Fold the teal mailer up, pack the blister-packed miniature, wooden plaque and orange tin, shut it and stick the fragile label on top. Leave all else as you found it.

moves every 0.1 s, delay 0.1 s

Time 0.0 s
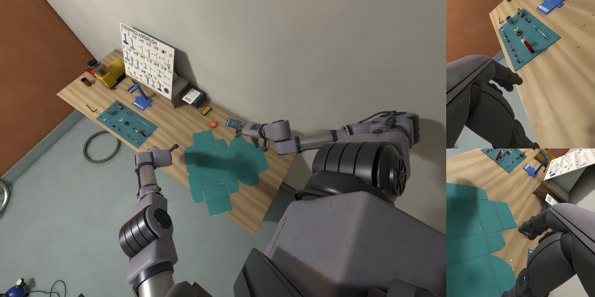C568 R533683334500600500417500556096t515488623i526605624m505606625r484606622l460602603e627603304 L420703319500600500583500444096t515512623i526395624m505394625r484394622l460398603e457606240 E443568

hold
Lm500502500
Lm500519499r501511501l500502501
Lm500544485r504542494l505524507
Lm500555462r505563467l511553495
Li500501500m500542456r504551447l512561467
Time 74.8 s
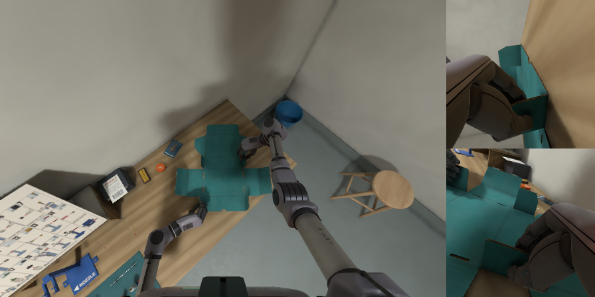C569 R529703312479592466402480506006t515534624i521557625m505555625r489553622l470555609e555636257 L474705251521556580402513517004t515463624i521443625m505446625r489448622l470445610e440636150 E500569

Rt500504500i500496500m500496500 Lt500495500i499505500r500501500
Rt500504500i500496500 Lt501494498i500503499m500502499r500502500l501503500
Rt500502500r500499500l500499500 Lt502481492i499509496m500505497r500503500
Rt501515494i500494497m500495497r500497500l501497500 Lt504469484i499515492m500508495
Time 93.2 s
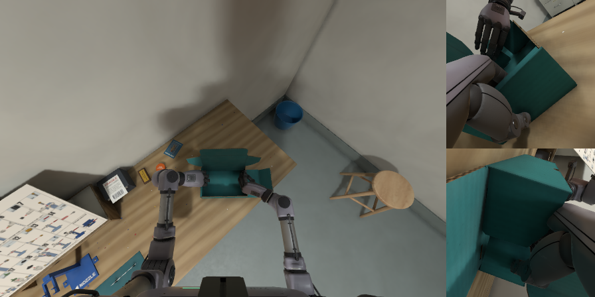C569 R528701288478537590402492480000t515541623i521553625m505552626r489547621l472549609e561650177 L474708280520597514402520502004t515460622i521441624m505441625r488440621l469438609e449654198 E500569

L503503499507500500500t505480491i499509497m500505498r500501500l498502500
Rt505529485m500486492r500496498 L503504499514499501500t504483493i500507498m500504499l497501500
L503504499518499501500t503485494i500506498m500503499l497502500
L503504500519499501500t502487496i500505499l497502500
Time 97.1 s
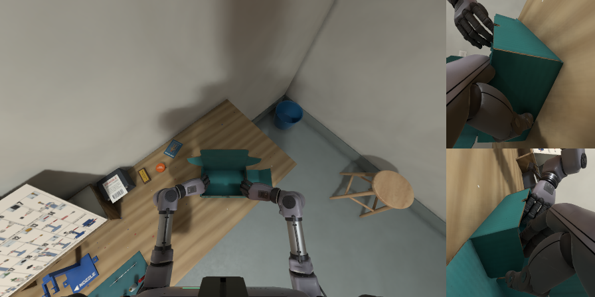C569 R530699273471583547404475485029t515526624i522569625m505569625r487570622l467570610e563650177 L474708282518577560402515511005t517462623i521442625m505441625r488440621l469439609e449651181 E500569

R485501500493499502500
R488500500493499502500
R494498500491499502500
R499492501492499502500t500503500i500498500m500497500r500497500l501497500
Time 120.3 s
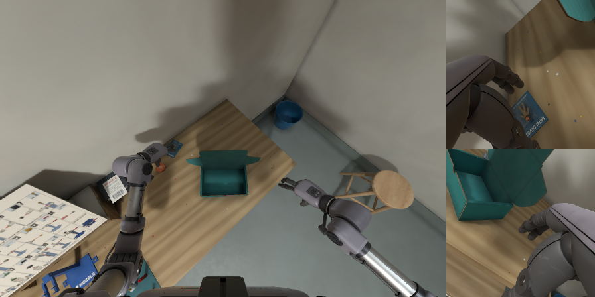C569 R576676263493599508435489576096t515487623i526605624m505606625r489540567l473538559e631601175 L428689316491599508447502415087t515503625i525402626m505401625r489460566l473462559e428652214 E500569

L498499520498493502500t500498500i500502500m500503500r500500499
Lt500502499i500501500m500501500r500500499
Lt500501500i500499500l500501500
Lt500496500i500502500m500502500
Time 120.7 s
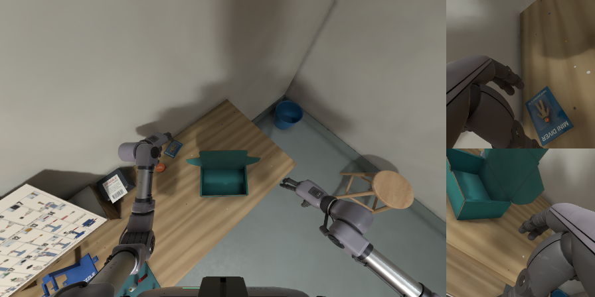C569 R576676263493599508436489576096t515487623i526605624m505606625r489540567l473538559e631601174 L427689321489599506453500412086t515504625i525404626m505403625r489460565l473462559e431651219 E500569

L504507505t500498500i500501500m500501500r500500501
L510519512500499500500t500497500m500502500r500499500
L513526515t500502499m500499500r500500501
L511529512m500499500
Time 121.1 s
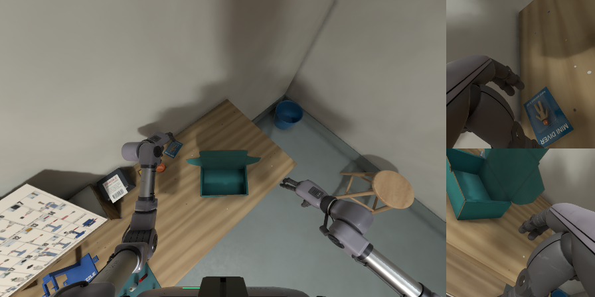C569 R576676263493599508436489576096t515487623i526605624m505606625r489540567l473538559e631601174 L430694324489599505453500412082t515501625i525405626m505404625r489460566l473463559e436651223 E500569

R500500500 L506529507m500499500
L503527503
L501524501m500501500
L500518499
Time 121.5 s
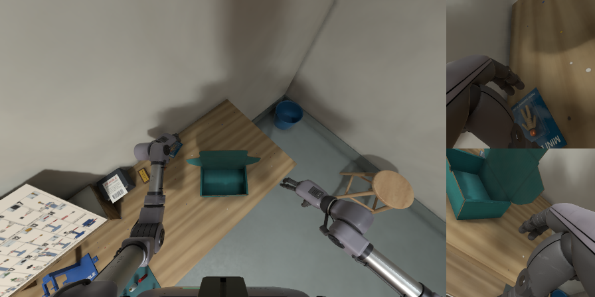C569 R576676263493599508436489576096t515487623i526605624m505606625r489540567l473538559e631601174 L432707327489599505453500412084t515503624i525404626m505403625r489460566l473463559e438651225 E500569

L500511499
L500505500
hold
hold
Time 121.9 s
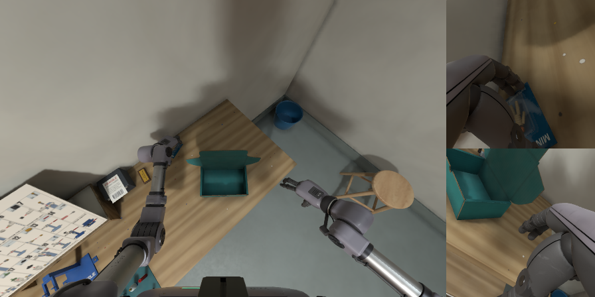C569 R576676263493599508436489576096t515487623i526605624m505606625r489540567l473538559e631601174 L432710327489599506453500412084t515503624i525404626m505404625r489460566l473463559e439651226 E500569

Lt500497500m500502500
Lt500493500i500504500m500505500
Lm500505500
Lt500494500m500505500
Lt500494500i500504500m500505500
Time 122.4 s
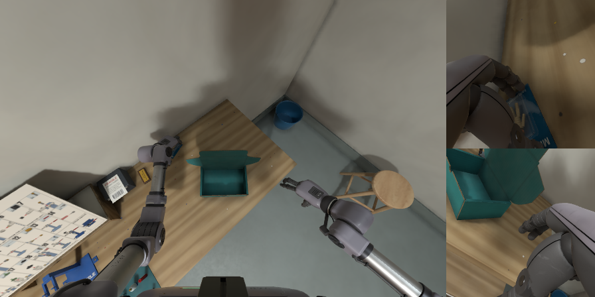C569 R576676263493599508436489576096t515487623i526605624m505606625r489540567l473538559e631601174 L432710327489599506453500412073t515496624i525408626m505409625r489460566l473463559e439651226 E500569

Lt500494500i500504500m500505500
Lt500494500i500504500m500505500
Lt500499500i500499500m500505500
Lm500505500
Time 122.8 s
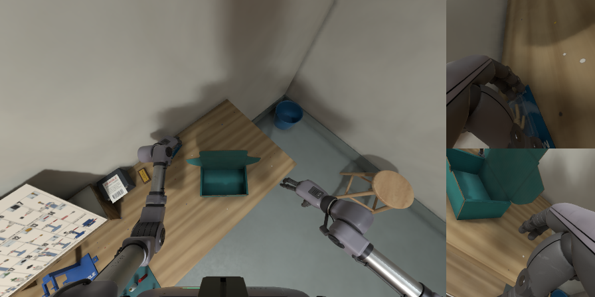C569 R576676263493599508436489576096t515487623i526605624m505606625r489540567l473538559e631601175 L432710327489599506453500412066t515492624i525409625m505415625r489460566l473463559e439651226 E500569

Lm500501500
Lt500494500i500503500m500501500r500500499
Lt500489500i500505500m500503499r500500497l500500498
L500499500
L500495500i500505500m500505499r500500497l500500497
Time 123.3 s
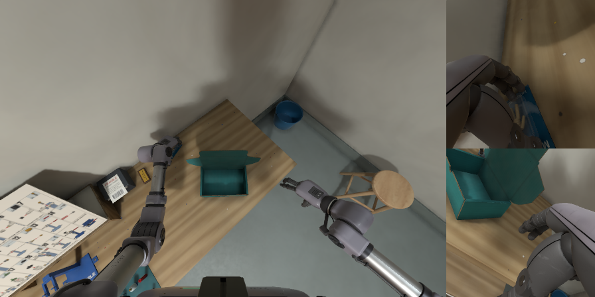C569 R576676263493599508436489576096t515487623i526605624m505606625r489540567l473538559e631601175 L432710327489599506453500412064t515491624i525409625m505415625r489460564l473463558e439651226 E500569

L500488500r500500497
L500479500t501491500r500500497l500500498
L500473500r500500497l500500498
L500468500
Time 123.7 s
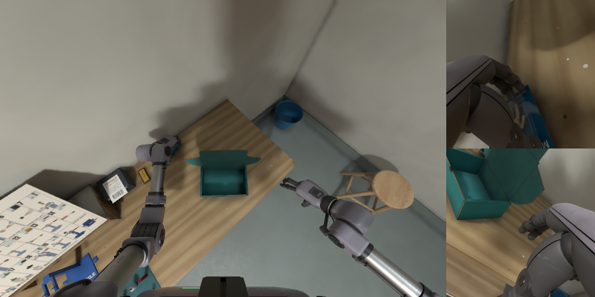C569 R576676263493599508436489576096t515487623i526605624m505606625r489540567l473538559e631601175 L432703327489599506453500412064t514491624i525409625m505416625r489460561l473463556e438651225 E500569

L500465500r500499497l500500498
L499463500
L500466500r500499498l500499498
L500479501
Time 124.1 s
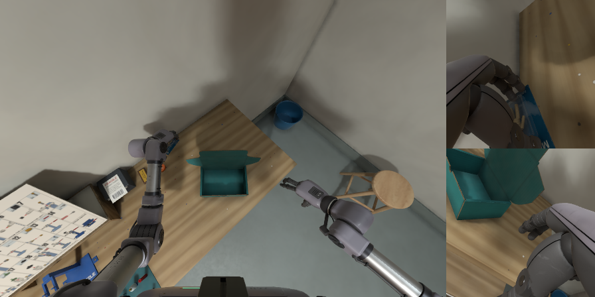C569 R576676263493599508436489576096t515487623i526605624m505606625r489540567l473538559e631601175 L432687327489599506453500412064t515491624i525409625m505416625r488459558l473463553e437651225 E500569

L500492501r500499498l500499498
L500499500
hold
L500500496t502490500r500499500l500499499
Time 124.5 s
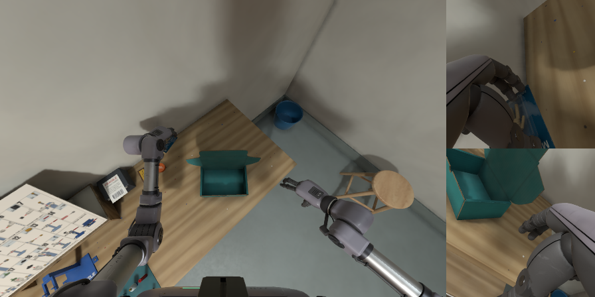C569 R576676263493599508436489576096t515487623i526605624m505606625r489540567l473538559e631601175 L432685327489599506453500412064t515491624i525409625m505416625r488458556l473462551e437651226 E500569

L499500476500499500500
L498500454500498500500
L498500443500498500500
L497499442500498500500
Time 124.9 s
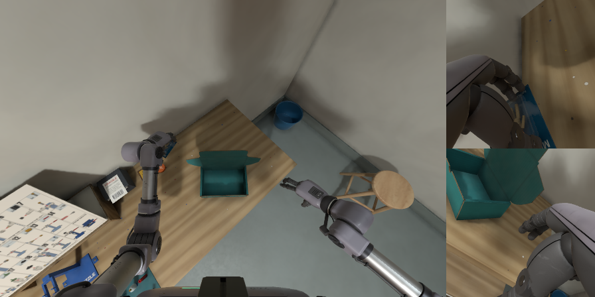C569 R576676262492599508436489576096t515487623i526605624m505606625r489540567l473538559e631601174 L431685311489599506455500410064t516491625i525409625m505416625r488457556l472461551e435653210 E500569

L497499443499498500500
L497500443499498500500
L497499444500498499500
L498499446500498499500
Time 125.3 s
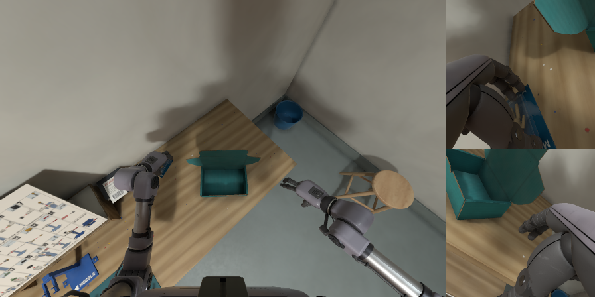C569 R576676263492599508436489576096t515487623i526605624m505606625r489540567l473538559e631600175 L430684289488599505458500409064t516491625i525409625m505416625r488457556l472461551e429650184 E500569

L499500467t500491500i499506501m500504500l500499500
L500500489
hold
hold
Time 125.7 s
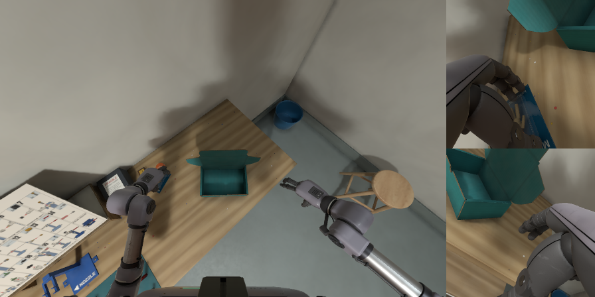C569 R576676263493599508436489576096t515487623i526605624m505606625r489540567l473538559e631600175 L430684278489599505459501409064t515491625i525409626m505416625r488457556l472460551e427647174 E500569

hold
B501495503
B503486509
B505476516
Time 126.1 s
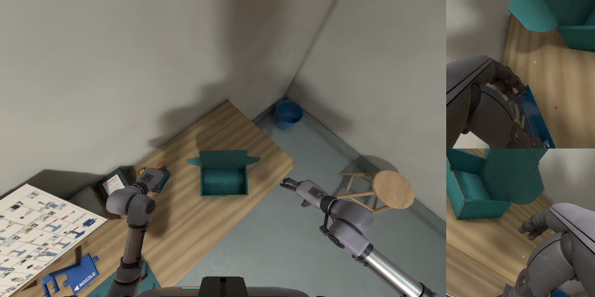C569 R576676263492599508435489575096t515487623i526605624m505606625r489540567l473538559e634601176 L430684277489599505460500409064t515491625i525409626m505416625r488457556l472460551e429647174 E500569

B507467522
B509459527
B512451532
B513444536
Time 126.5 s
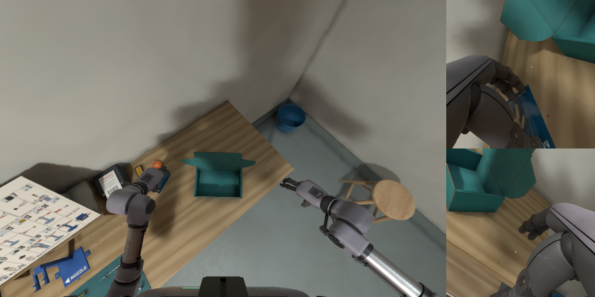C569 R579674268492599508433489574096t515487623i526605624m505606625r489540567l473538559e637599182 L432682278489599505462500407064t515491625i525409626m505416625r488457556l472460551e433645175 E500569

B514440539
B515437542
B517433545
B517432545
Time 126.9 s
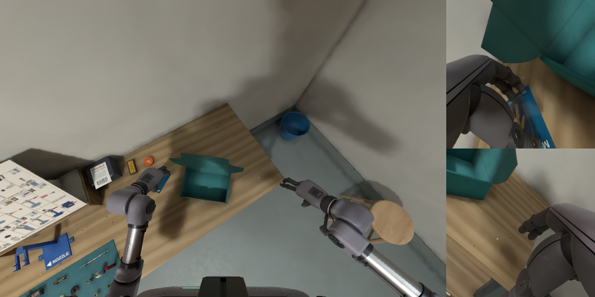C569 R578674266492599508434489574096t515487623i526605624m505606625r489540567l473538559e640599183 L432682277489599505461500408064t515491625i525409626m505416625r488457556l472460551e436645174 E500569

B517432544
B516436542
B515439541
B513444538
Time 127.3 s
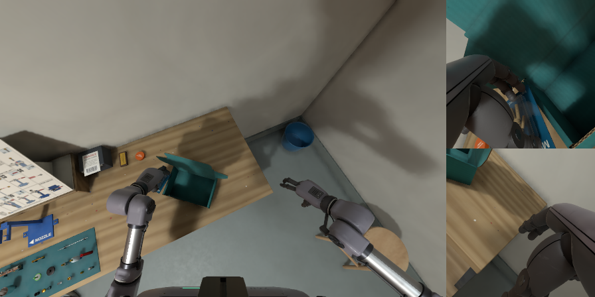C569 R583677271492599508433489574096t515487623i526605624m505606625r489540567l473538559e641602184 L437685281489599505462500408064t515491625i525409626m505416625r488457556l472460551e437648178 E500569

B512450533
B510456529
B508464523
B506474517
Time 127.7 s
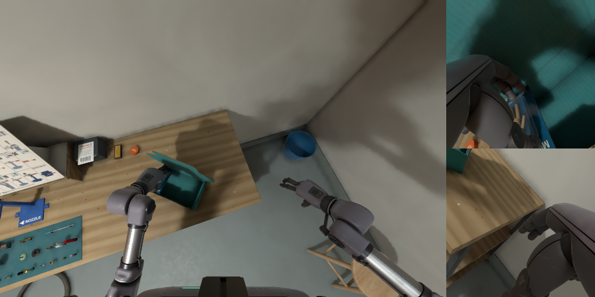C569 R580674266493599508435489575096t515487623i526605624m505606625r489540567l473538559e638599180 L434683279489599505460500408064t515491625i525409626m505416625r488457556l472460551e433646176 E500569

B504483511
B501493505
hold
hold
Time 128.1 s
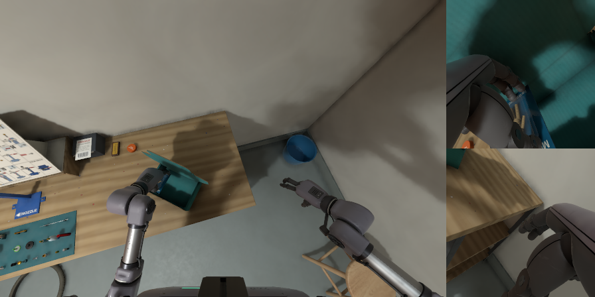C569 R576674262493599508436489576096t515487623i526605624m505606625r489540567l473538559e630599174 L430682278489599505458500409064t515491625i525409626m505416625r488457556l472460551e426645175 E500569

hold
hold
hold
L500514502
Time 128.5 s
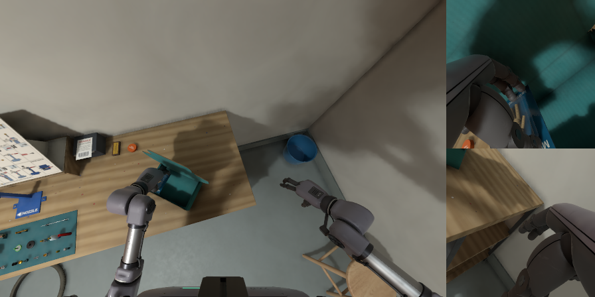C569 R576674263493599508436489576096t515487623i526605624m505606625r489540567l473538559e631599174 L430682279489599505458500409064t515491625i525409626m505416625r488457556l472460551e426645175 E500569

L500529503
L501536502
L500536500
L500534500
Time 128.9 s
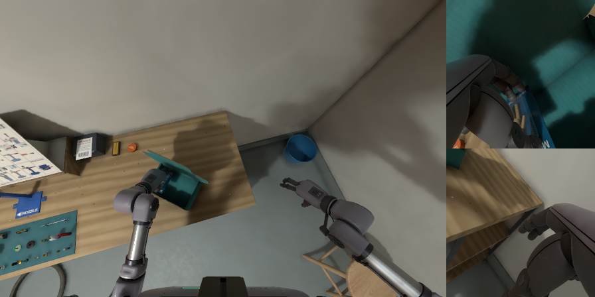C569 R576674263493599508436489576096t515487623i526605624m505606625r489540567l473538559e630599174 L430694280489599505458500409064t515491625i525409626m505416625r488457556l472460551e430646176 E500569

L500530500
L501523500
L500517500
L500509500
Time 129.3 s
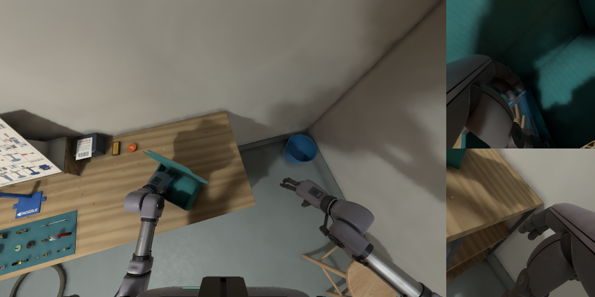C569 R576674263493599508436489576096t515487623i526605624m505606625r489540567l473538559e630599174 L430706279489599505458500409064t515491625i525409626m505416625r488457556l472460551e433647177 E500569

hold
L500500500
hold
hold
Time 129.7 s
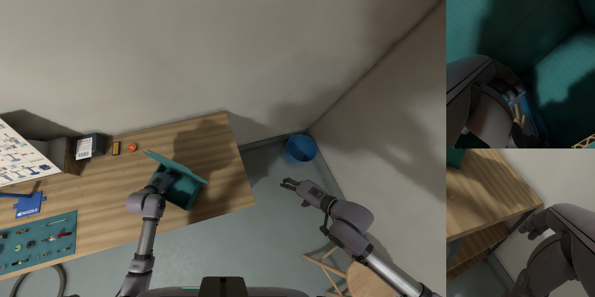C569 R576674263493599508436489576096t515487623i526605624m505606625r489540567l473538559e630599174 L430707279489599505458500409064t515491625i525409626m505416625r488457556l472460551e433647177 E500569

hold
hold
L499499500
hold
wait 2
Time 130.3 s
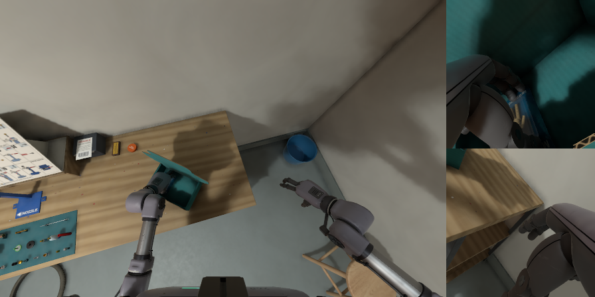C569 R576674263493599508436489576096t515487623i526605624m505606625r489540567l473538559e631599174 L430707279489599505458500409064t515491625i525409626m505416625r488457556l472460551e432647177 E500569

Lt501493500i500504500m500503500
Lt500498500i500501500m500501500
Lt500501500i500499500m500499500
hold
Lt500501500i500499500m500499500
Lt500501500i500498500m500499500
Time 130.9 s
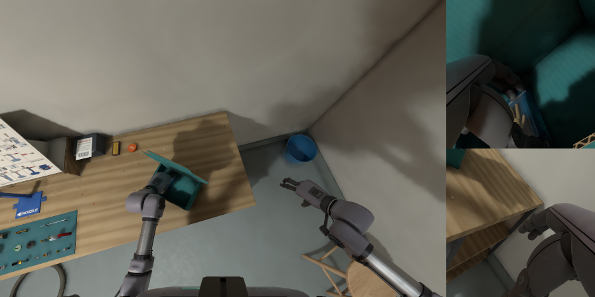C569 R576674263493599508436489576096t515487623i526605624m505606625r489540567l473538559e631599174 L430707279489599505458500409067t515492625i525408626m505414626r488457556l472460551e432647177 E500569

Lt500502500i500497500m500498500
Lt500502500i500499500
Lt500503500m500496500r500502504l500501503
Lt500503500r500501505l501502505
